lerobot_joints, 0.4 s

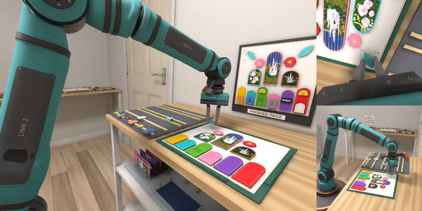R joints 45 13 97 0 71 -41, 559 -502 38, 0 1 -100, 7 100 1, 25. Base. Camera -111 -457 249, 93 29 -23, 30 -96 1
{"j1.pos": 45.3, "j2.pos": 12.6, "j3.pos": 97.0, "j4.pos": 0.2, "j5.pos": 70.5, "j6.pos": -41.2, "grip.pos": 22, "forward.pos": 0.0, "left.pos": 0.0, "turn_left.pos": 0.0}

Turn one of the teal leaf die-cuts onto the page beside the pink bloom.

{"j1.pos": 46.3, "j2.pos": 13.1, "j3.pos": 96.6, "j4.pos": 0.0, "j5.pos": 70.2, "j6.pos": -44.3, "grip.pos": 18, "forward.pos": 0.0, "left.pos": -0.3, "turn_left.pos": 0.0}
